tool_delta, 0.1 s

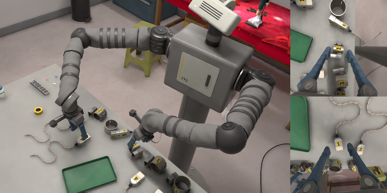R -219 1094 876, 10 99 12, -74 0 67, 63. L 55 1090 835, -20 94 28, 81 0 59, 58. Camera 1956, 6 69 72, 100 -8 0

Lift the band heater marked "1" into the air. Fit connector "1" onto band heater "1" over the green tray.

R502500525 L496500525
